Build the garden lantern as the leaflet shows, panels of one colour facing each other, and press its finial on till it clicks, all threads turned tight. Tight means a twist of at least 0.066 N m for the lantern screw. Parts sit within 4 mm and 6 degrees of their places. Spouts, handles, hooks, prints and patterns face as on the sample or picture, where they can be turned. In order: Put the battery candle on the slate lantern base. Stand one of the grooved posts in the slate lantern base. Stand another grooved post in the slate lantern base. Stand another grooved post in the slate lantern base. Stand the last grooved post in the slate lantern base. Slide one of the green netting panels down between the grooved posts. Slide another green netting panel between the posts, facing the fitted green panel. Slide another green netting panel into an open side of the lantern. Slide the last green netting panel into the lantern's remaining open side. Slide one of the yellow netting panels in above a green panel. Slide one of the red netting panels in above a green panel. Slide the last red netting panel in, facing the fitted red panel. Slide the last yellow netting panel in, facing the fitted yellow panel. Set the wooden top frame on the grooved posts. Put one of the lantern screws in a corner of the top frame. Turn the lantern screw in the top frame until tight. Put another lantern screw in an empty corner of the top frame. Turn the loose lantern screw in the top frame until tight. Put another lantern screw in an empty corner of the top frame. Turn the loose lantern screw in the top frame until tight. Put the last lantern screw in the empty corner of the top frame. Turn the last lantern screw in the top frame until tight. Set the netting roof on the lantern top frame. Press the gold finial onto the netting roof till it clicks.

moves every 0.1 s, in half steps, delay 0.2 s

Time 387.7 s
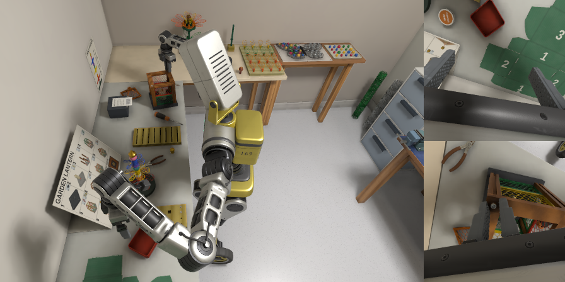C549 R442733598500600500589500454016e504683562 L440695338499600500529500404110e498670306

R500502500500388500500
R500500500500388500500
R500498500500396500500
R500500500500436500500
R500500500500476500500
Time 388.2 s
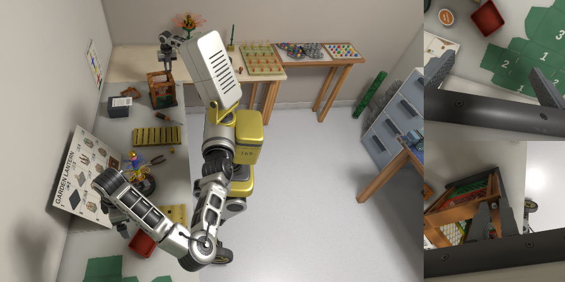C549 R442733598500600500590500544016e504683562 L440695338500600500529500404110e498670306

hold
R500500500
R500500500500510500492
R500500500500548500500
R500500500500588500497
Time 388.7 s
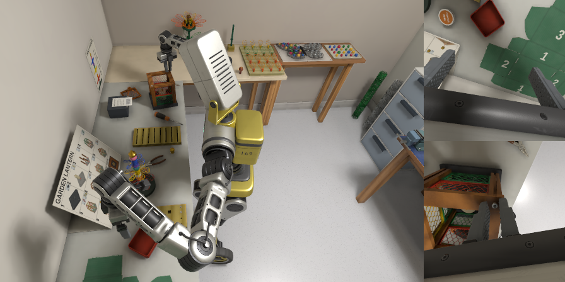C549 R442733598500600500581500559007e504683562 L440695338500600500529500404110e498670306

R500500500500606500500
R500500500500610500500e500494500 Le500502500
R500500500500612500500
R500500500500612500500
R500500500500612500500
